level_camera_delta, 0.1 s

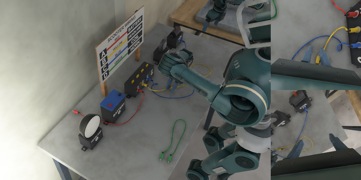R 424 911 1343, -13 98 17, 79 0 61, 88. L 183 1099 1027, -32 91 -25, -62 0 78, 26. Base. Camera 1133, 0 73 68, 100 0 0

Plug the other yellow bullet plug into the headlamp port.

R500500500 L498505499
